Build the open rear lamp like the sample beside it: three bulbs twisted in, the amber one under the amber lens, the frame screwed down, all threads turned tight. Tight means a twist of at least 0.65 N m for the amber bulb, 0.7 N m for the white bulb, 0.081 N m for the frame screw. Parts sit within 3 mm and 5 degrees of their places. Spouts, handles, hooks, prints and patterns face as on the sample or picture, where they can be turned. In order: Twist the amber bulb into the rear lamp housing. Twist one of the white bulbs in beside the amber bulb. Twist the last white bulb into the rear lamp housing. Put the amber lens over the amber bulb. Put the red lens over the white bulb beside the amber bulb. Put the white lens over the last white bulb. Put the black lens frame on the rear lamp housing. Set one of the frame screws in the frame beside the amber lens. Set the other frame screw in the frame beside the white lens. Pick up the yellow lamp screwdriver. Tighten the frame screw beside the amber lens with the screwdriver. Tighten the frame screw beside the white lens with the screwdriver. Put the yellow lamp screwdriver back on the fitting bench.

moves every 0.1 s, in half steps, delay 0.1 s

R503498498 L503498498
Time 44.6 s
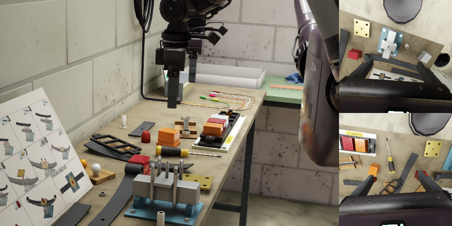C515 R524591683500600500495500400110e598509666 L508584575500600500495500400110e564494514

R503492498 L503494498
R503480498e494482499 L502482496e496486505
R503464498e493466500 L502464496e496468505
R503452498e494458499 L503452498e498460504
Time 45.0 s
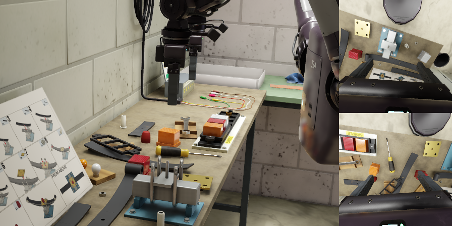C515 R524588683500600500495500400110e598507666 L508581575500600500495500400110e564493514

R503448498e493456498 L503448498e499460506
R502450499e493456498 L502452499e499460506
R500456497e493458500 L502458499e496462505
R502460496e493460500 L502460496e495462504
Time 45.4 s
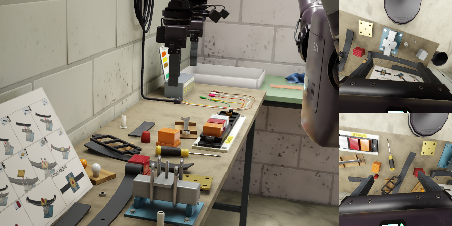C515 R524577683500600500495500400110e598497665 L508570575500600500495500400110e565483514

R502462496e494462502 L502462496e495462504
R503472498e494466505 L503472498e492466506
R503486498 Le492482506
L503498498
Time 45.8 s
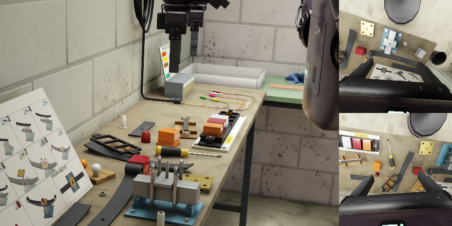C515 R524570683500600500495500400110e598489666 L508564575500600500495500400110e564474514

hold
hold
hold
hold
B505495496
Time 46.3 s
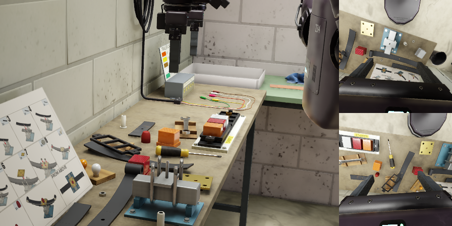C515 R524570683500600500495500400110e598488666 L508564575500600500495500400110e564474514

B514486488
B524475480
B533467473
B539461469
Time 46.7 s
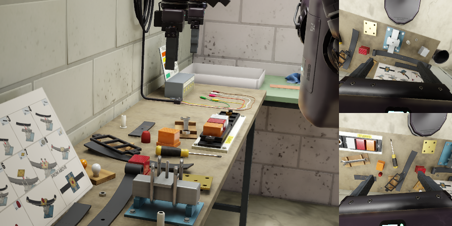C515 R525569690500600501492501400110e596488672 L505563582500600501492501400110e557474522

B541458466
B541457465
B538460467
B534465471
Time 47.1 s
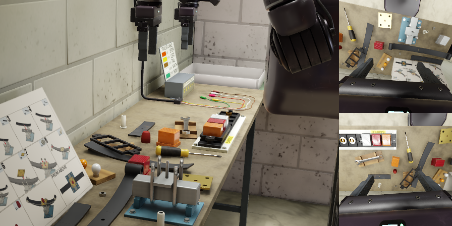C515 R520571721501600500481500402110e592488693 L490564616501600499481499402110e538474548

B527472476
B519480483
B510490492
hold
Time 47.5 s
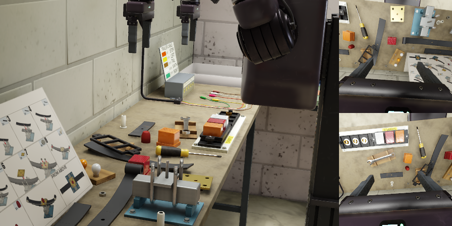C515 R522571742500600500474500403110e592488709 L484564639500600499474499403110e526473566

hold
hold
hold
hold
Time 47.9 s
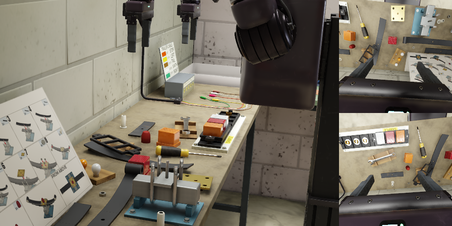C515 R523569741500600501474501403110e591488709 L484563638500600500474500403110e525473567

hold
hold
hold
hold
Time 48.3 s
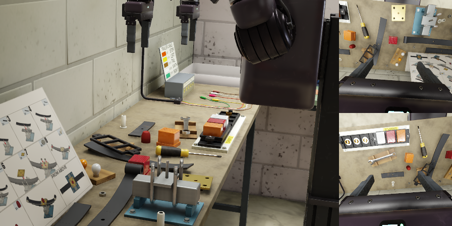C515 R522571743500600500474500404110e591488709 L484564640500600499474499404110e525474568

L504498493
L500506487500496500500
L497516479500490500500
L495530459500482500500
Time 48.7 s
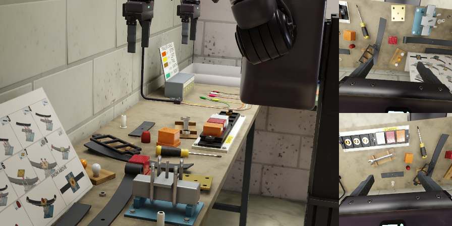C515 R523570742500600500474500404110e591488709 L484564638500600500475500403110e525474567

L492540438500476500500
R502498494 L489550420500470500500
L488558412502464501500e460512448
L490560410502462501500e442524438
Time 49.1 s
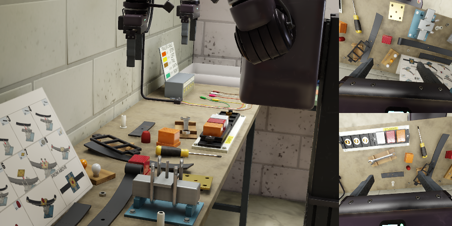C515 R522570742500600500474500404110e591488709 L482572629500600500489500401110e521474560

L488560412500464500500e438534434
L487560413500464500500e439542433
L488562412500464500500e440554426
L490560410500462500500e442564420
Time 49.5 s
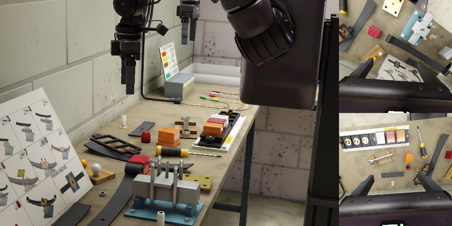C515 R522570742500600500474500404110e591488710 L478587607500600501521500402110e508480543

L488560409499462502500e447574416
L488560409499464502500e457582417
L490560410500464500500e472586416
L487558410500464500500e484588413
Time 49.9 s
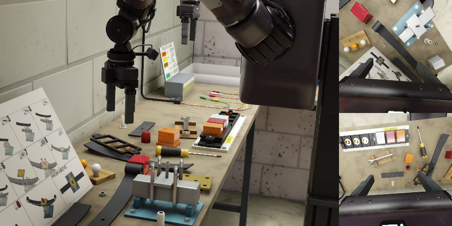C515 R523570742500600500474500404110e591488710 L475601588500600500548500412110e497496523

L486554407500464500500e500586416
L488548403500462500500e518570423
L489542402499462502500
L487534400499464502500e538548433
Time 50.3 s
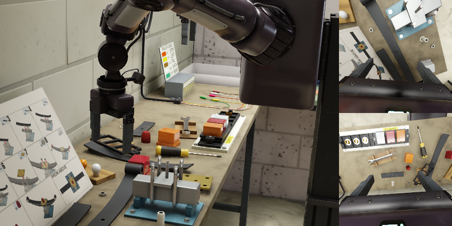C515 R522570742500600500474500404110e591489710 L472613567500600501571500430110e498514504

L484526401500464500500e545552434
L486518407500468500500
L490512419500472500500
L494504442499480502500
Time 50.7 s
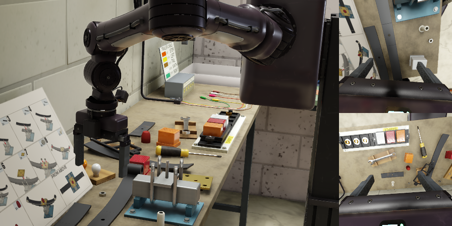C515 R523570742500600500474500404110e591488710 L469619546500600501587500451110e508525489

L497500466499488502500
L499498486
hold
hold
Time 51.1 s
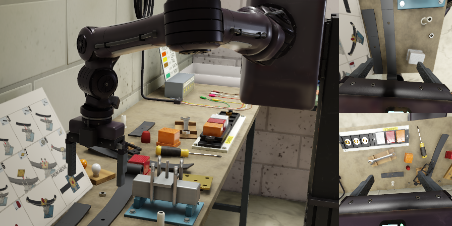C515 R522570742500600500474500404110e591488710 L468620537500600501592501461110e514529484

hold
hold
hold
L501498498
hold
L501498498
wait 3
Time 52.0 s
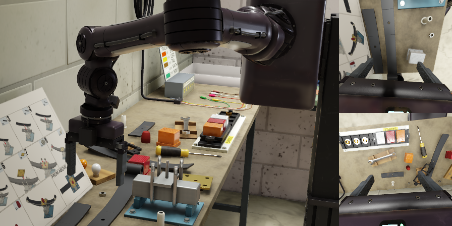C515 R522570742500600500474500404110e591488710 L467620537500600500592501460110e514528484

R504500501499500502500 L503498500
R509504505497502503500
R514510509496504505500
R517514511493506505500
R521520512492506506500
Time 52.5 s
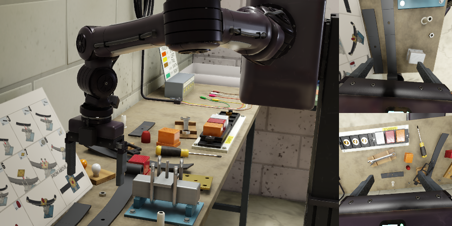C515 R524572743498600498472498404110e593490711 L467620537500600500592501460110e514528484

R521528512489506509500
R522536511488506511500e531546526
R520544507485506511500e532556530
R517554499483504511500e527560530
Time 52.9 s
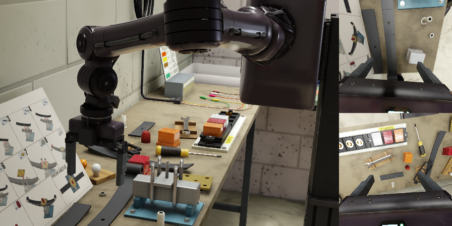C515 R528578746492599491468488406110e599497715 L468620537500600500592501460110e514529484

R512562492483502511500e524568531
R501570483480502512500e520574530
R492574469478498513500e510580529
R481578455478494513500e501586527
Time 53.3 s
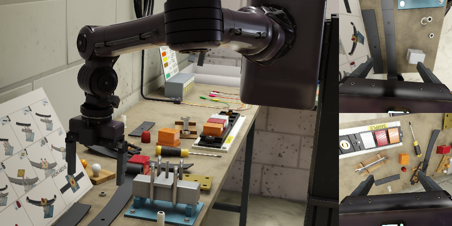C515 R530592745482596477468472410110e605512721 L468620537500600500592501460110e514528484

R467580440480490512500e487590525
R453580426478486510500e474592525
R440574413480480512500e458594522
R432564398481476513500e449594514
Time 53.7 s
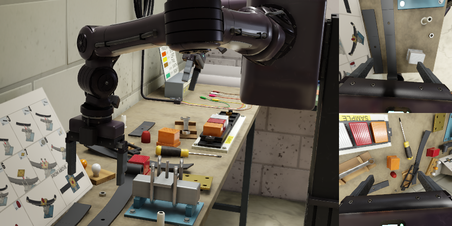C515 R522610733477588459478454414110e604531727 L468620537499600500592501460110e514529484

R425554387484472513500e436582511
R423546377485468511500e417572506
R412532366491460514500e398560500
R419522366497458513500e393546494
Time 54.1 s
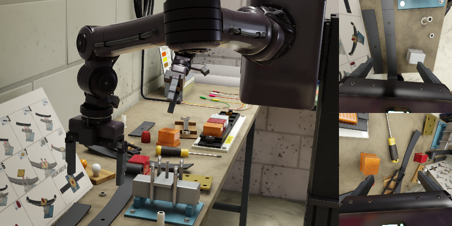C515 R506623709480580443500442419110e590549729 L468620538499600500592501460110e514528484

R430510373501458511500e391528487
R437504376505456512500e389512480
R445496385510454513500e390498472
R453492398515456513500e392486467
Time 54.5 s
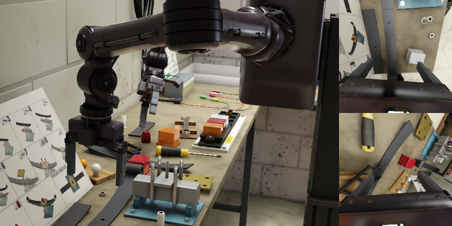C515 R489627680493578438532443424110e567555726 L467620537500600500592500461110e514529484

R460490408519456511500e394476458
R465490423521458512500e404464456
R469488437525460513500e412456452
R472486453528462513500e423454448
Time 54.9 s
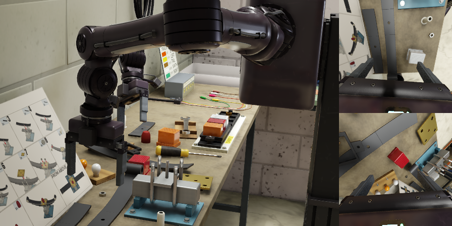C515 R479625660505586449561457434110e545550718 L467620537500600500592501461110e514529484

R476486467528466513500e432448450
R477486478527470512500e443444449
R476484488527472512500e452448449
R478484495528476510500e459452450
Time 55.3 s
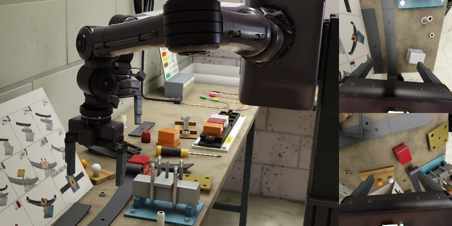C515 R472622651507595471581477446110e530538708 L467620537500600500592501461110e514529484

R480484502525478511500e468458454
R482482506522482508500e475466461
R485484506518486507500e482468466
R489488507515490507500e485472469
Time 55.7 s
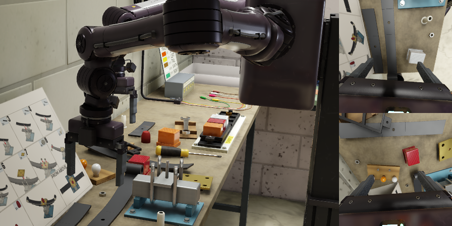C515 R467619651504599490590493458110e523529698 L467620537500600500592501461110e514529484

R492490506512492505500
R496492505507494504500
hold
hold
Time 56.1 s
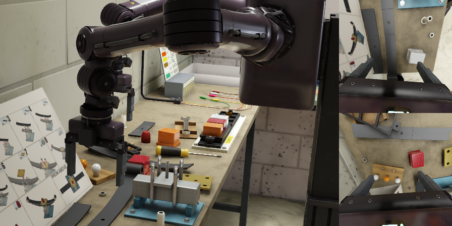C515 R464617652500600500593500464110e521524694 L467620537500600500592501460110e514529484

hold
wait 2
R506498502 L503498500
hold
hold
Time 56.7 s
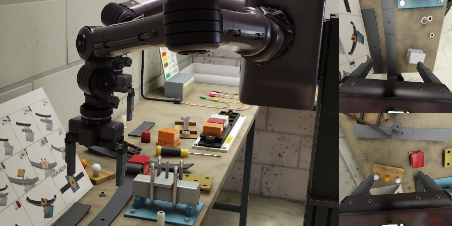C515 R465617652500600500593500464110e522524694 L467620537500600500592501460110e514529484

hold
R497506497500500500460
R488514490498500499460
R477530478497500497460
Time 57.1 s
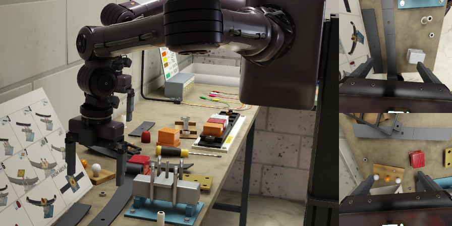C515 R464617652500600500593500464110e521524694 L467620537500600500592501461110e514529484

R465546470494500498500
R456558463493500499460
R451562459493500499460
R454560461494500498465
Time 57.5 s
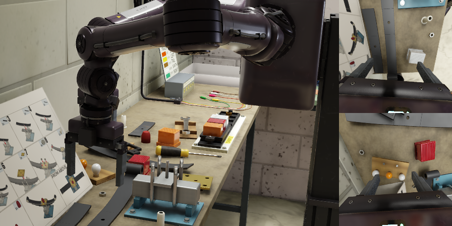C515 R455629644502600495593496464073e515532684 L467620537500600500592501461110e514529484

R462550468494500498500
R472534477
R486518488497500500500
R495506496
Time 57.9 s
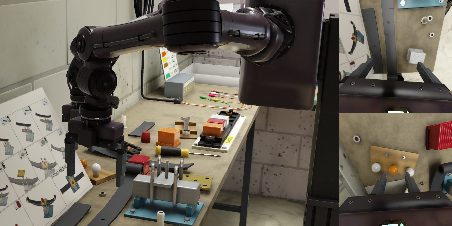C515 R446639637505600492593493464045e510541669 L467620537500600500592501461110e514529484

R502502501
hold
hold
hold
hold
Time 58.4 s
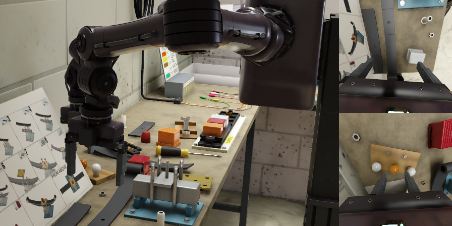C515 R446639637504600491593493464045e509543666 L467620537500600500592501460110e514529484

R506496502
hold
hold
hold
R506510502
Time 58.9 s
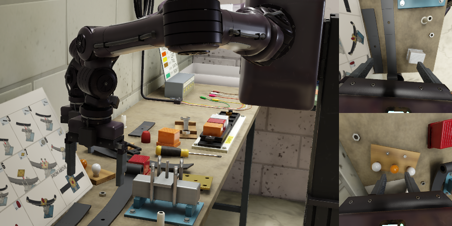C515 R446639637504600491593493464045e510543667 L467620537500600500592501461110e514529484

R506522502
R506532502
R506540502
R504538501499500502500
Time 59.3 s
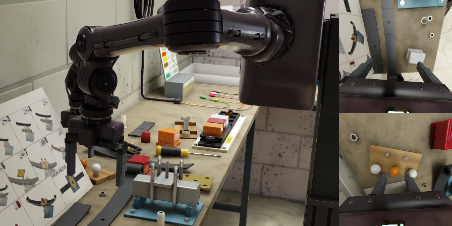C515 R446644637505600491593493464045e510545666 L467620537500600500592501461110e514529484

R504530501
R506520502
R504510501
R504502501
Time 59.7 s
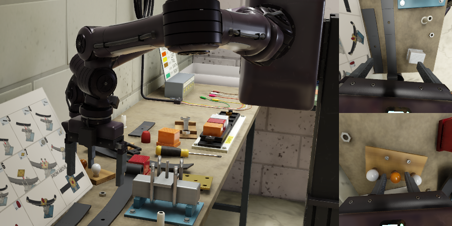C515 R446651637504599491593493464045e510550664 L467620537500600500592501460110e514529484

hold
hold
R504498501500500500493
hold
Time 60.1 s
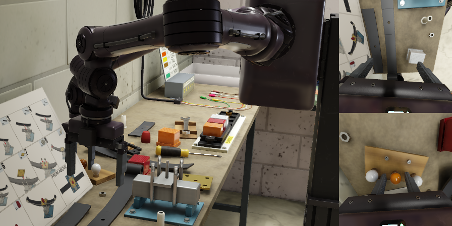C515 R446652637504599491593493464045e510551663 L467620537500600500592501460110e514529484

hold
R506498502
hold
R506498502500500500493
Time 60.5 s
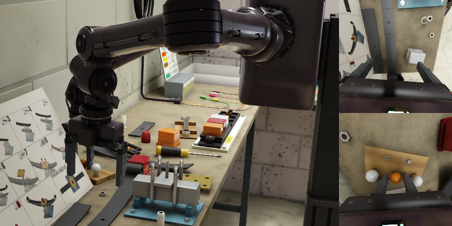C515 R446652637504599491593493464038e510551663 L467620537500600500592501461110e514529484

hold
R504498501500500500493
hold
R506498502500500500493
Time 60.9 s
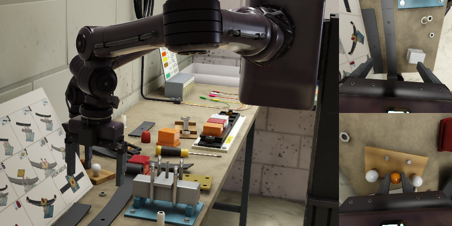C515 R446652637504600491593493464026e510551663 L467620537500600500592501460110e514529484

R506498502
R506498502500500500493
R504498501500500500504
hold
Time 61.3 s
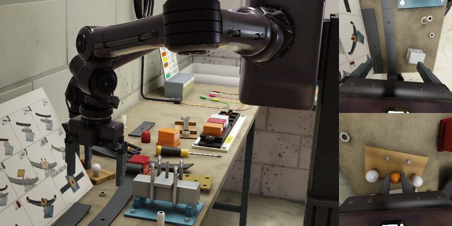C515 R446652637504600491593493464025e510551663 L467620537500600500592501461110e514529484

hold
hold
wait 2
R506494502
R506486502
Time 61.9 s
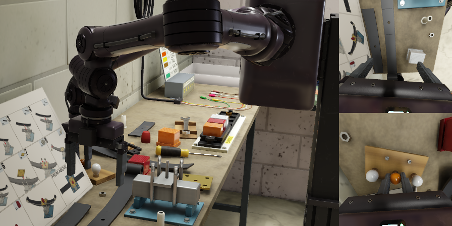C515 R446652637505600491593493464025e510551662 L467620537500600500592501461110e514529484

R506476502
R507468504
R512458510e500466521
R519448518500496500500
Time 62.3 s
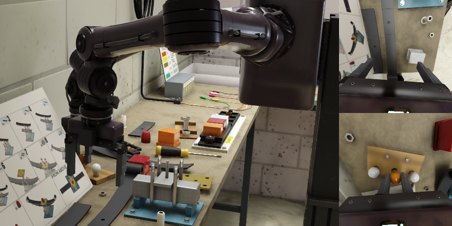C515 R447646638504600491593493464025e510548665 L467620537500600500592501460110e514529484

R528438532500492500500
R538436545500490500500
R549446557500490500500
R555458565500488500500
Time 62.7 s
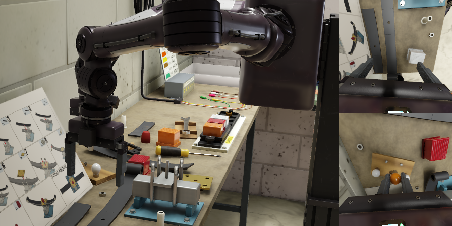C515 R453633645504600492595494470025e512537678 L467620537500600500592501461110e514529484

R560474572500486500500
R565488575500488500500
R568496581500488500500e548482567
R568498581498488499500
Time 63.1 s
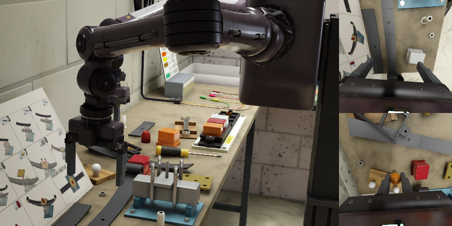C515 R466629661504600492598494479025e522531697 L467620537500600500592501460110e514529484

R568500581500488500500
R567500582501488498500
R565498581501486498500
R568500581500486500500
